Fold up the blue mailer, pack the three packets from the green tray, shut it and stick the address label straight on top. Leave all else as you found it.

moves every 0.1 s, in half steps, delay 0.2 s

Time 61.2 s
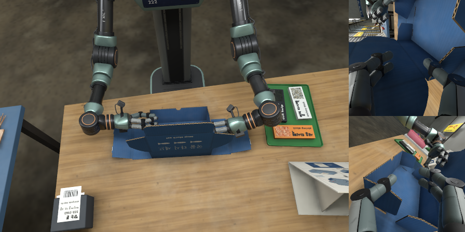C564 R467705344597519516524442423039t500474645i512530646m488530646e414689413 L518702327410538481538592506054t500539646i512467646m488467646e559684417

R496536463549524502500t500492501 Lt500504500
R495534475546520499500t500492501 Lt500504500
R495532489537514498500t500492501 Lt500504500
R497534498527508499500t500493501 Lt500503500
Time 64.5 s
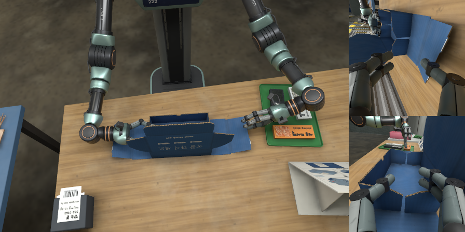C564 R466711334599514507509486401044t500469646i512530646m488530646e415681406 L564711342417552481550585512050t500534645i512467646m488467646e583680426

L483556496
L468530493500500500500
L454512493498498503500
L447504493499498504500
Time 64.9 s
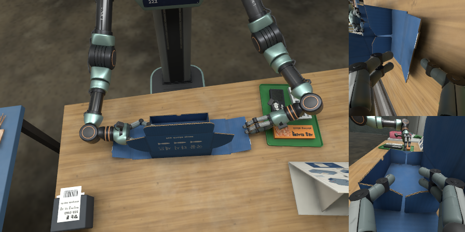C564 R466711334599514507509486401044t500469645i512530646m488530647e415681406 L563722341420557482555582514049t500534645i512467646m488467646e580681425

L446504495499500504500
L448500494499500504500
L460488495498500506500
L472474496499500509500
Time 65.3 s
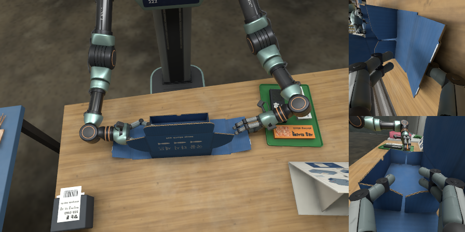C564 R466711334599514507508486401044t500469645i512530646m488530647e415681406 L553722340418554480552584513049t500533645i512467646m488467646e576686427

L482458498498504513500
L484448502497508519500
Rm500500499 L478438504494510527500
L469438506495510533500
